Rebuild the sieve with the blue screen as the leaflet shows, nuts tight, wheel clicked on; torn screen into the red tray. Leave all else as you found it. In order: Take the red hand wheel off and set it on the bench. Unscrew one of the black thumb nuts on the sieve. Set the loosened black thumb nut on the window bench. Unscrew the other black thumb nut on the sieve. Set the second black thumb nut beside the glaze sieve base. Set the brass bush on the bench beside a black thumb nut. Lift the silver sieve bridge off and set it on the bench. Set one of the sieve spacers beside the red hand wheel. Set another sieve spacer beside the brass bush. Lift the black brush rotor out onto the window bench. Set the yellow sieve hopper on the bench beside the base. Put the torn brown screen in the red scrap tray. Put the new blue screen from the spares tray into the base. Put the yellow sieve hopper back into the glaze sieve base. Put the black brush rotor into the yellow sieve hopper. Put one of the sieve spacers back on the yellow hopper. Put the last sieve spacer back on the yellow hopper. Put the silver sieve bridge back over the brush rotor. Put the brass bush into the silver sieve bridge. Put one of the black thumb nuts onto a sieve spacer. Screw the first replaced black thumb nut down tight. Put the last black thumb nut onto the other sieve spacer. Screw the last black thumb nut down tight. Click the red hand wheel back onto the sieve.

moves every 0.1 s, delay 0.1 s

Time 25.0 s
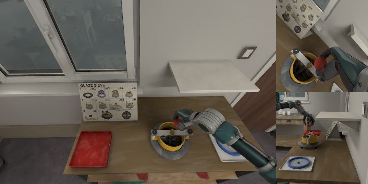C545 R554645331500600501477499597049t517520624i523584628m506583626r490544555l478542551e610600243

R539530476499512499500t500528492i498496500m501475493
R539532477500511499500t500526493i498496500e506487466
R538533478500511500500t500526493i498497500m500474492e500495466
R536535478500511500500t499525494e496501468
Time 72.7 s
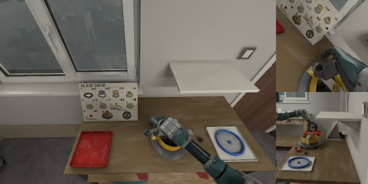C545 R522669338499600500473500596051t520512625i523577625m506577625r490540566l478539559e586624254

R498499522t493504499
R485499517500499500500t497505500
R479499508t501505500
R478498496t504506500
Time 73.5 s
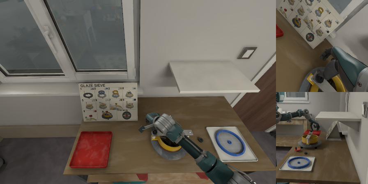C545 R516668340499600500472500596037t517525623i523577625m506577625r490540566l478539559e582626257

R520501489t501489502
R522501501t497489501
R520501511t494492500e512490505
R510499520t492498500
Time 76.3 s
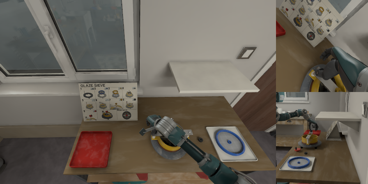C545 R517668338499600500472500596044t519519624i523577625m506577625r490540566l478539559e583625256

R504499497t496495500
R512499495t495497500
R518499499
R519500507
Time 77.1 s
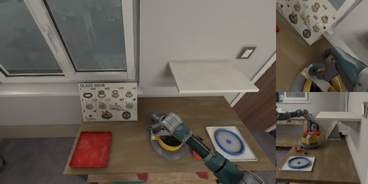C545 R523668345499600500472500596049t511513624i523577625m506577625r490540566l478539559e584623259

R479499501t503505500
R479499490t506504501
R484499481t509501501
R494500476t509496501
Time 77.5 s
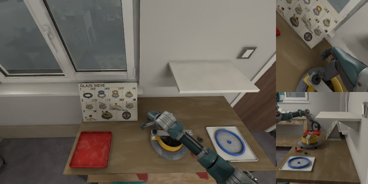C545 R516668343499600500472500596039t512524623i523577625m506577625r490540566l478539559e581625260

R506501477t506493501
R516500485t502492501
R520500496t499493501
R520500507t496495500
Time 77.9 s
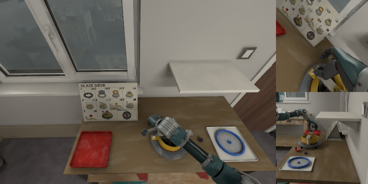C545 R520668338499600500472500596047t523515625i523577625m506577625r490540566l478539559e586624255

R514500516t493498500
R504499522t492502500
R492499520t493507500
R482499513t497511499
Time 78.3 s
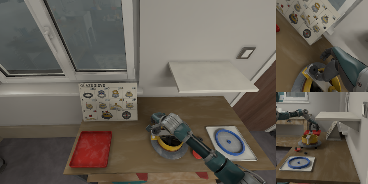C545 R524668344499600499472500596056t514507625i523577625m506577625r490540566l478539559e586622258

R477499503t501512499
R477499491t506510500
R483499482t508504500
R495500476t506499501
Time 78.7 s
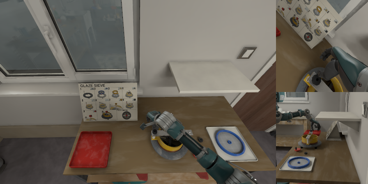C545 R516668343499600500472500596039t514523623i523577625m506577625r490540566l478539559e581625259

R507500479t503496501
R517500487t501496501
R519500498t498495501
R519500508t495497500
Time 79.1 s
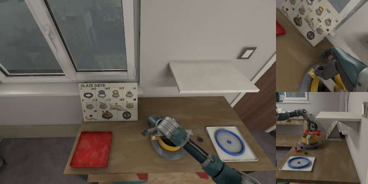C545 R520668337499600500472500596046t520517625i523577625m506577625r490540566l478539559e585624256

R512500517t494501500
R502500522
R490499519t499505499
R481499512t501505499
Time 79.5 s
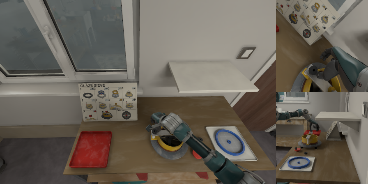C545 R523668344499600499472500596047t511515624i523577625m506577625r490540566l478539559e584623259

R478499501
R479500490t504500500
R487500482e499503494
R497500478t503496501e507499489
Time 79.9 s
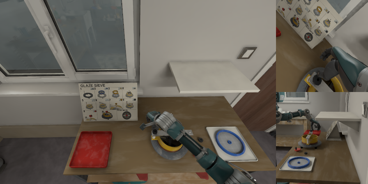C545 R516668342499600500472500596041t516521623i523577625m506577625r490540566l478539559e581625259

R508500480t500495501
R516500487t498495501
R517500491t497496501
R512500491t496498500
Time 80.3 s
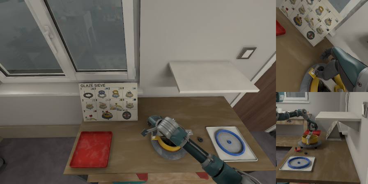C545 R520668337499600500472500596048t518515625i523577625m506577625r490540566l478539559e585624256

R505500490t497500500
R500499492t499501500
Rt500502500
R499499497
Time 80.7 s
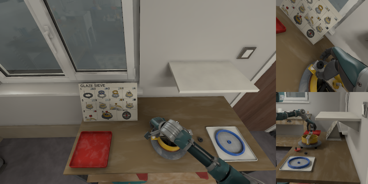C545 R522668334499600500472500596048t514515625i523577625m506577625r490540566l478539559e588623252

hold
hold
hold
R499499499500499500500t500503500i500498500m500497500
R499499499500498500500t500505500i500495500m500495500
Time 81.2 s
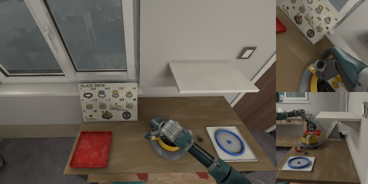C545 R522668334499600500472500596046t515516625i523577625m506577625r490540566l478539559e589622252

R500500499500497500500t500505500m500495500
R499500499500497500500t500505500i500496500m500495500
R499500499500497500500t500505500i500496500m500495500
R499499499500497500500t500505500i500496500m500495500
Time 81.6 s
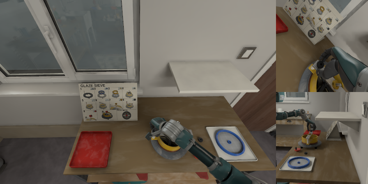C545 R522668334499600500468500595035t515522625i523572625m506571625r490540566l478539559e589622252

R500500499500497500500t500505500i500496500m500495500
Rt500506500i500496500m500495500
R499500498500499500500t500506500i500496500m500495500
Rt500500499i500496500m500500499
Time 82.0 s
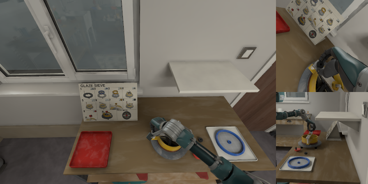C545 R522668334499600500465500594025t515527625i523566625m506566626r490540566l478539559e590621253

Rt500500499i500495500m500500499
Rt500508498i500498499m500496498r500500499
R499500499t501514497i500497499m500493498r500500497l501501498
Rt501514497m500493498
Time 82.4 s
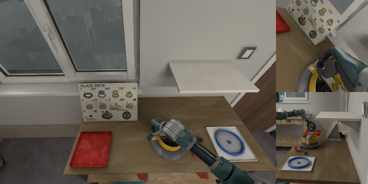C545 R522668334499600499465500594023t515528624i524565625m507567625r490540565l478539559e590621253

Ri499496499r500500497l501501497
R498499500m499492498r500500497
R498498500l501500498
R499496500r500500497l500500498
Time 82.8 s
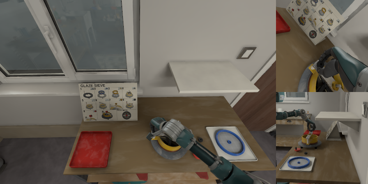C545 R522668334499600499465500594023t515528624i523566625m506566626r490540562l479540556e590621253

R499495499
R499496499r500501497l500500498
R499498499
Rr500501497l500501498
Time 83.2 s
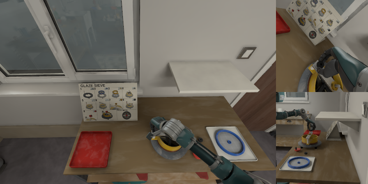C545 R522667334499600499465500594023t515528624i523566625m506566626r490540559l478540554e590620253

hold
hold
R499492499r500501499l500501498
R498485501
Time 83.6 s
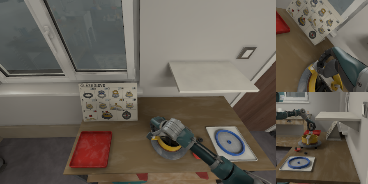C545 R522666334499600499465500594023t515528624i523566625m506566626r490541557l478541552e590620253

R495483512501504500500
R492490524500509500500r500502499
R489508534500511500500
R488526538500510499500
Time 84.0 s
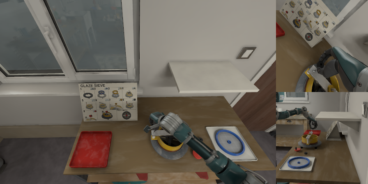C545 R519663343499600500474500597023t515528624i523566625m506566626r490543556l478542551e584623260

R488538536500509499500t500513497i500495498
R489541534501508500500t501514496i499494498m500492497
R490543533501508500500t501516496i499493498m500491497
R490544532501509500500
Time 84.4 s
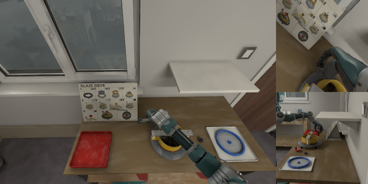C545 R516677355499600499484501599022t515528625i523565625m506566626r490543556l478542550e574627265

R492547526501509500500
R494549517501508499500e469505511
R498540508501506499500
R499527502
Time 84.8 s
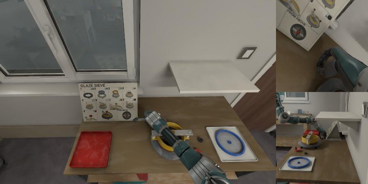C545 R513695365499600499496501600022t515529625i523565625m506566626r490543556l478542550e560630271

R500516499
R499509498t500513497i500495499m500492497
R500504498501500500500t500511497i500496499m500493497
hold
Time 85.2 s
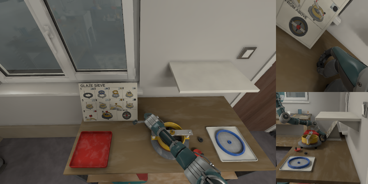C545 R513701365499600500497500600022t515528625i524565625m507566626r490543556l478542550e556631272

R500501499t500512497
Rt500514497i499495499m499492498
Rt500512497
Rt500506499i500498500m500496499
Rt500500499i501500500m501500500
R500500499t500499500i500501500m501501500
Rt500499500i500502500m500502500
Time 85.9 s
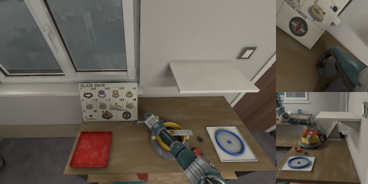C545 R513701365499600500497500600024t515527625i524566625m507567626r490543556l478542550e556631272

R500499498t500498500i500503500m500502500
R499498498t500498500i500503500m500503500
R499489499t500492500i500508500m500508500r500498504l501499503
R500474498t500492500i500508500l500499503
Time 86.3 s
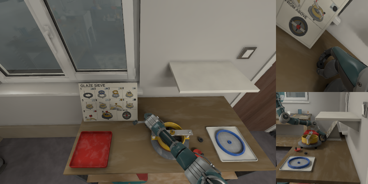C545 R513700365499600500497500600032t515523625i524570625m507571626r490543556l478542551e556631271

R506460494r500498507l501498506
R514453485r500500504l500499503
R523452479r500500504
R528454474l500500502e542490483
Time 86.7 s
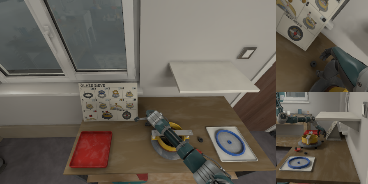C545 R517685361499600501497499600044t515517625i524576625m507576626r490541562l478540556e563630268

R531457471r500500502
R533460470r500500502
R535464468499501500500l500500502
R538468466r500499501
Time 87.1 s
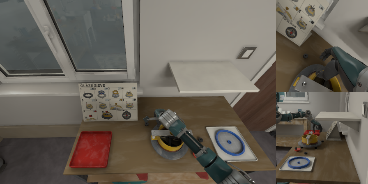C545 R530668351499600501497499600044t515517625i524576625m507576626r490541565l478540558e579626260

R540474464
R541482464l501499501
R532493471
R517505483
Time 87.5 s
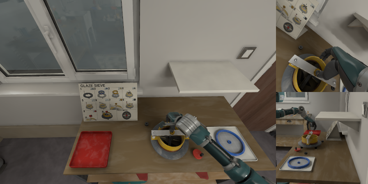C545 R546659337499600501498499600044t515517625i524576625m507576626r490540566l479539560e596617248

R505511494
R500509499
hold
hold
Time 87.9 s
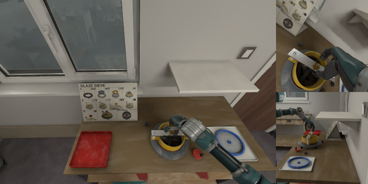C545 R549662334499600500498500600044t515517625i524576625m507576626r490540566l479539560e600614243

R499500499
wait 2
R499507499t500504499i499497500m500496499
R500514499t500506499i499495500m500494499
R500518499t500505500
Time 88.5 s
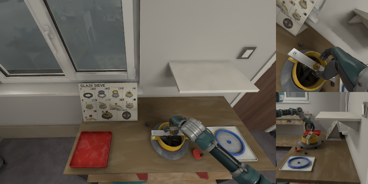C545 R549663335499600500498500600043t515518625i524576625m507576626r490540566l479539560e599615243

R500516500t500504500i500495500m500495500
R499511500t500503500i500495500m500496500
R499505499t500504500i500495500m500496500
R499501499i500495500m500495500
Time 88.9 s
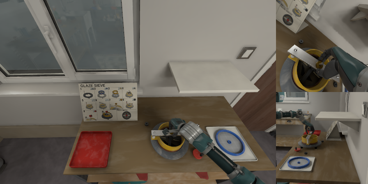C545 R549670335499600500498500600031t515524624i523569625m507569625r490540566l479539560e597616242

R499501499t500504500i500495500m500495500
Rt500499500i500498500m499500500
Rt500505499m499499499l500500499
Rt501511497i499497498m499497498r500500497l500500498
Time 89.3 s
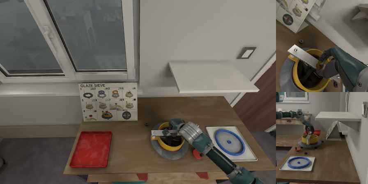C545 R549671335499600500498500600026t515524624i524565626m506566625r490540566l479539560e597617242

Rt501516496i499494498m500494498l501500497
Rt501514497r500500497
R499497499i499493498m500493498r500500497l501501497
R499486499t501512497r500500497
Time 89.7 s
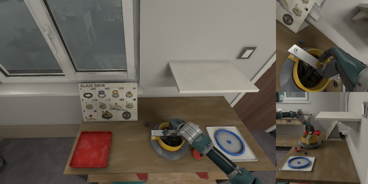C545 R549671335499600500498500600024t515527624i524565625m506566625r490540563l479539557e597617242

R499473499r500500497l500500498
R499465499r500500497l500500498
R498466501
R492474512r500501497l500501498
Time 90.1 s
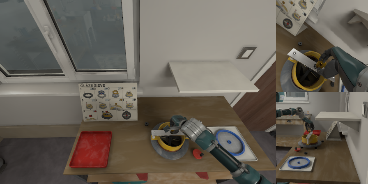C545 R549660335499600500498500600023t515527624i523565625m506565625r491540559l479539554e599614243

R485486524
R479506534
R477523538r499501499l500501499
R475533539e468517530
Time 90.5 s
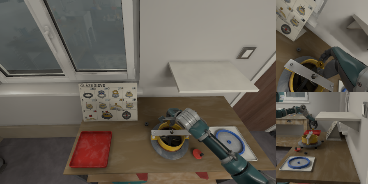C545 R542660347499600500498500600023t515527624i523565625m506565625r490541557l479540552e591619255

R476534539
R477535538501499500500r500502499l500501499
R477536538
R477538537
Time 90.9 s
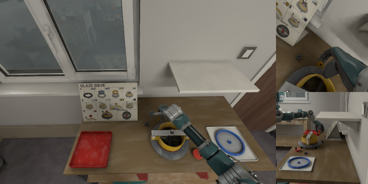C545 R534672361499600499497501600023t515527624i523565625m506565625r490542556l478542551e581623264

R478540535
R483545528
R488548519
R494540509
